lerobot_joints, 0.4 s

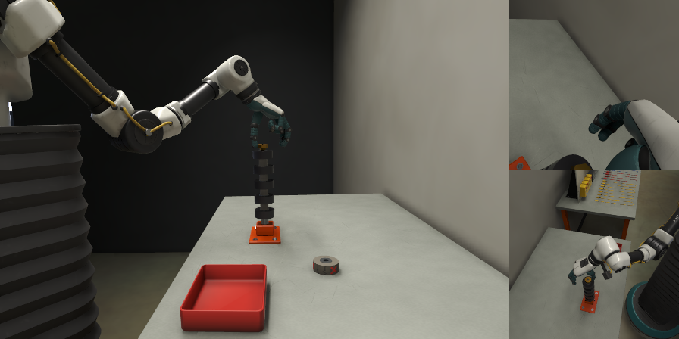R joints 38 -2 84 -19 -88 24, 603 -259 281, 0 0 -100, 89 -47 0, 71, tips 15 3 125, 24 90 126, 7 89 125, -10 40 66, -21 39 60. Torso joints 462. Base. Camera -146 -886 344, 73 67 -14, 67 -74 -3
{"j1.pos": 37.7, "j2.pos": -2.5, "j3.pos": 83.6, "j4.pos": -18.6, "j5.pos": -87.7, "j6.pos": 23.8, "grip.pos": 74, "thumb_x.pos": 15.2, "thumb_y.pos": 3.3, "thumb_z.pos": 124.8, "index_x.pos": 23.9, "index_y.pos": 89.5, "index_z.pos": 125.6, "middle_x.pos": 6.7, "middle_y.pos": 88.9, "middle_z.pos": 125.5, "ring_x.pos": -9.7, "ring_y.pos": 40.5, "ring_z.pos": 66.2, "little_x.pos": -21.0, "little_y.pos": 38.7, "little_z.pos": 59.9, "t1.pos": 462.2, "forward.pos": 0.0, "left.pos": 0.0, "turn_left.pos": 0.0}

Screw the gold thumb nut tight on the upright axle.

{"j1.pos": 36.9, "j2.pos": 9.1, "j3.pos": 89.2, "j4.pos": 19.5, "j5.pos": -90.2, "j6.pos": -13.8, "grip.pos": 55, "thumb_x.pos": 15.3, "thumb_y.pos": 18.2, "thumb_z.pos": 124.8, "index_x.pos": 23.0, "index_y.pos": 77.5, "index_z.pos": 125.6, "middle_x.pos": 5.8, "middle_y.pos": 76.4, "middle_z.pos": 124.5, "ring_x.pos": -9.7, "ring_y.pos": 40.5, "ring_z.pos": 65.2, "little_x.pos": -21.1, "little_y.pos": 39.7, "little_z.pos": 58.9, "t1.pos": 462.2, "forward.pos": -0.1, "left.pos": 0.1, "turn_left.pos": 0.0}
